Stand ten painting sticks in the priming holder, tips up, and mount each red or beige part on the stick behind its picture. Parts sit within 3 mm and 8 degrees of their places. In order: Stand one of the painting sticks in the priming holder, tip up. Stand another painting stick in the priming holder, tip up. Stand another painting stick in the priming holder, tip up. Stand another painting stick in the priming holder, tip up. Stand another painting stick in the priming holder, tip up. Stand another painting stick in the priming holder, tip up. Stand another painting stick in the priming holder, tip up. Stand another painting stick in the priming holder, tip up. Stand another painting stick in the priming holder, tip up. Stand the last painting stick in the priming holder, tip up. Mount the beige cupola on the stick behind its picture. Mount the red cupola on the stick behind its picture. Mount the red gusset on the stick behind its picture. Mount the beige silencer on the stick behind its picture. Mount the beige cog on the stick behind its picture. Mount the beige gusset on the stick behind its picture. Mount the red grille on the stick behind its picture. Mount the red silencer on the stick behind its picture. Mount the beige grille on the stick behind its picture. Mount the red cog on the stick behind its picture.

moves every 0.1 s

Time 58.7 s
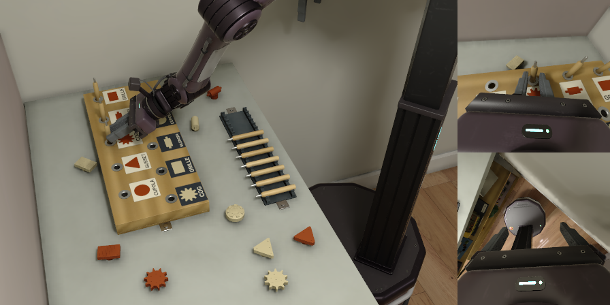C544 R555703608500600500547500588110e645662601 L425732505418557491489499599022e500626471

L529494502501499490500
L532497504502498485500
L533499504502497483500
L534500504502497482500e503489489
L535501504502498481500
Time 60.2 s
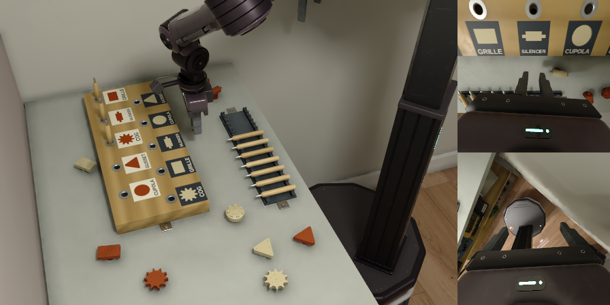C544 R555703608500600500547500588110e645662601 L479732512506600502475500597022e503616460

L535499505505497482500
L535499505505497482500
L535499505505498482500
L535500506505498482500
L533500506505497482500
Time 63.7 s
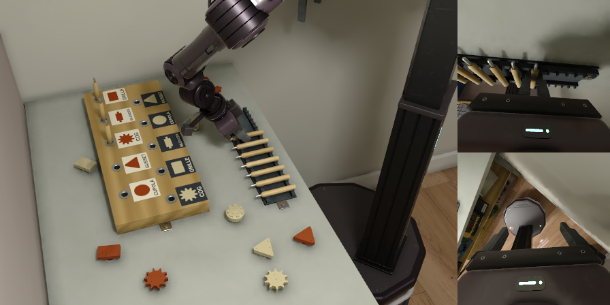C544 R555703608500600500547500588110e645662601 L510744517554582519467501594011e503628469

L498480500500500502500
L492476495498501507500
L483478491496502511500
L476482489495502515500
L472486487494502517500
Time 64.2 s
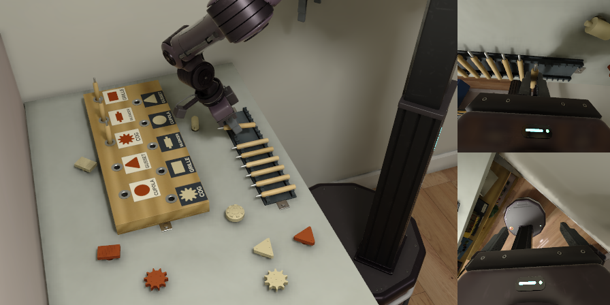C544 R555703608500600500547500588110e645662601 L502733513541590513469500595011e504619460

L470488486494503518500
L468490487495503518500
L468491487495503518500
L468492486495502518500
L468493486495502519500
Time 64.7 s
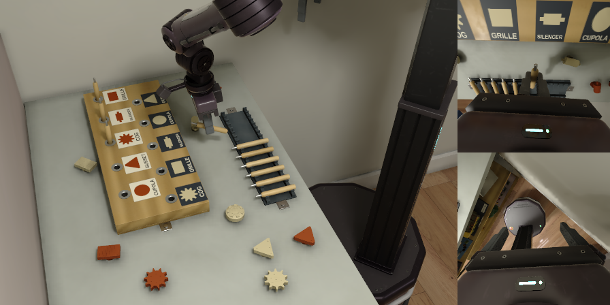C544 R555703608500600500547500588110e645662601 L484728506509600502474500596011e507612454

L468493486495503519500
L468493486495503519500
L468493486496503518500
L468494486496503518500
L467494487496503519500
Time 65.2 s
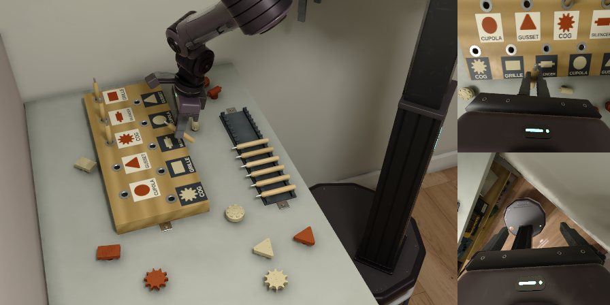C544 R555703608500600500547500588110e645662601 L466725498474596494479500598011e511609450

L467494487497503519500
L467494487497502519500
L468495487497502519500
L468495487497503519500e499501501
L468495487497503519500
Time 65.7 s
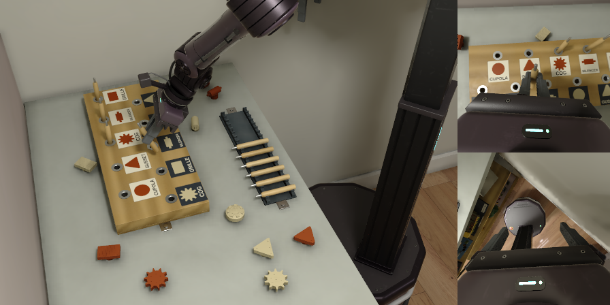C544 R555703608500600500547500588110e645662601 L447722490442581490484500599011e512609448

L468496488497503519500
L471498489498503518500
L473499489498503517500
L479502492499502512500
L486505495500501507500
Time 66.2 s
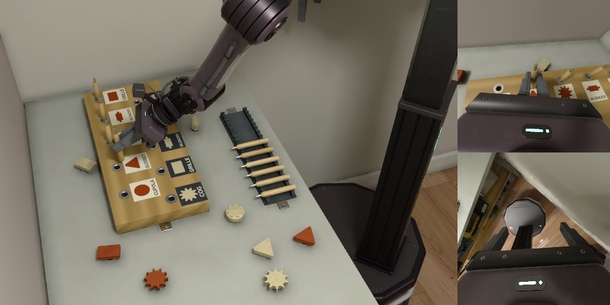C544 R555703608500600500547500588110e645662601 L431722484420559490488500599011e510615452

L494507498500501503500
L499506500
hold
hold
L501499500
L501499500
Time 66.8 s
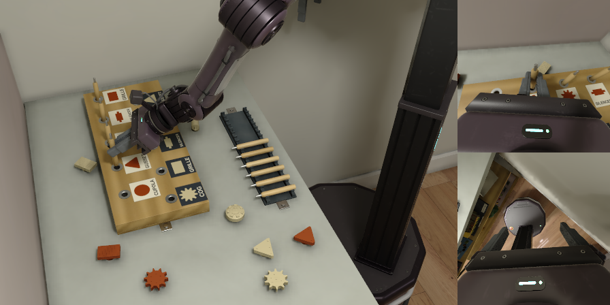C544 R555703608500600500547500588110e645662601 L429725483419557491489500599011e509618454

hold
hold
L502502500
L502505500499500500500
L501508501
L501511501
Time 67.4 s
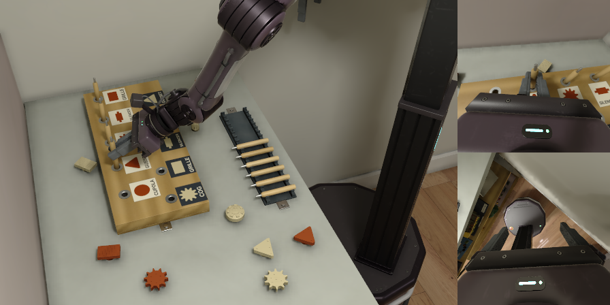C544 R555703608500600500547500588110e645662601 L429728483419557491489500599012e509620456

L501513500
L501514500
L501511500
L501508500
L501503500
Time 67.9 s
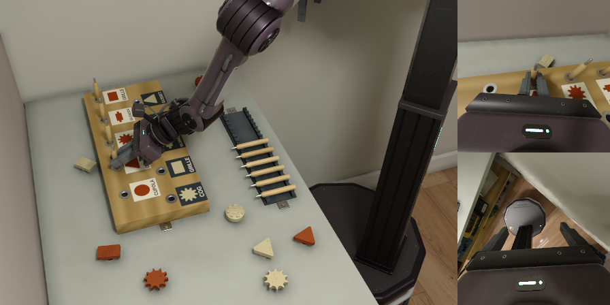C544 R555703608500600500547500588110e645662601 L429734483418557491489500599012e508625459

hold
hold
hold
L501501500500500500511
hold
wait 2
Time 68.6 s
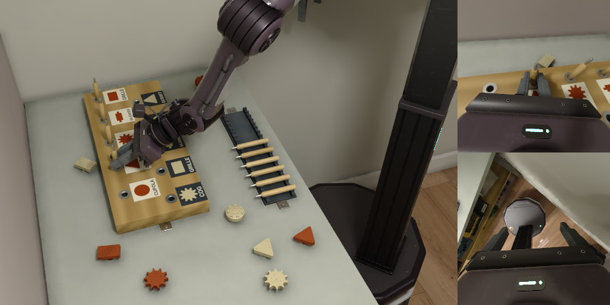C544 R555703608500600500547500588110e644662601 L429734483418557491489500599022e508625460

L502498501
L510493501e499492496
L518489502500499499500
L525491506501499493500
L530495508502499488500
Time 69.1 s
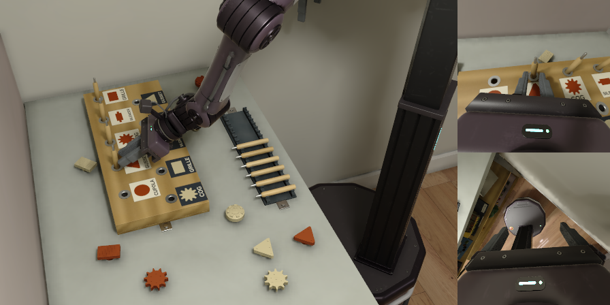C544 R555703608500600500547500588110e645663601 L436732484422561490488500599022e509621456

L531498509502498484500
L531500509502497482500
L531500510503497482500
L533501510503497481500
L533500509503497481500
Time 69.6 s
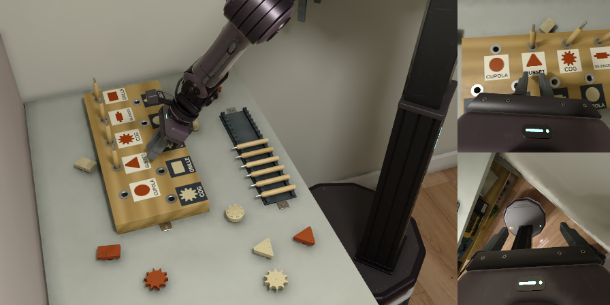C544 R555703608500600500547500588110e644663601 L452732489446583491483500599022e511613450

L533500509503498481500
L534500510503498481500
L533500510503497481500
L533500510504497482500
L533500511504497482500
